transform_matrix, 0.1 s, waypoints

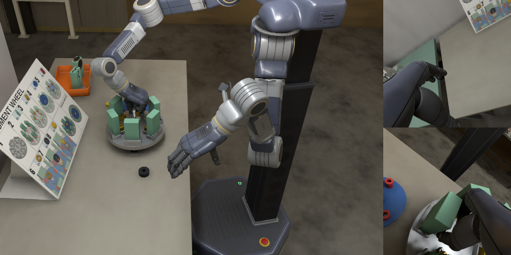R 442 -74 85, 7 -10 -99, -99 11 -8, 10, tips 16 28 124, 16 62 125, 7 45 63, -10 43 56, -22 42 51. L 341 420 274, 0 0 -100, -100 0 0, 96, tips 15 12 123, 21 -106 124, 4 -106 125, -13 -107 122, -28 -104 102. Base. Camera 527 1099 987, -19 -74 -64, -98 22 4
right matrix: -0.116 -0.991 0.066 0.442 -0.989 0.109 -0.103 -0.074 0.095 -0.077 -0.992 0.085; gripper: 0.010; thumb: 0.016 0.028 0.124; index: 0.016 0.062 0.125; middle: 0.007 0.045 0.063; ring: -0.010 0.043 0.056; little: -0.022 0.042 0.051
left matrix: -0.001 -1.000 0.002 0.341 -1.000 0.001 -0.003 0.420 0.003 -0.002 -1.000 0.274; gripper: 0.096; thumb: 0.015 0.012 0.123; index: 0.021 -0.106 0.124; middle: 0.004 -0.106 0.125; ring: -0.013 -0.107 0.122; little: -0.028 -0.104 0.102
base: 0.000 0.000 0.000

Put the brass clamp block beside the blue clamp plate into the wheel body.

right matrix: -0.114 -0.993 0.041 0.444 -0.989 0.109 -0.099 -0.075 0.093 -0.052 -0.994 0.084; gripper: 0.000; thumb: 0.019 0.047 0.119; index: 0.018 0.046 0.120; ring: -0.010 0.042 0.056; little: -0.021 0.040 0.052
left matrix: 0.000 -1.000 -0.001 0.341 -1.000 0.000 0.001 0.420 -0.001 0.001 -1.000 0.274
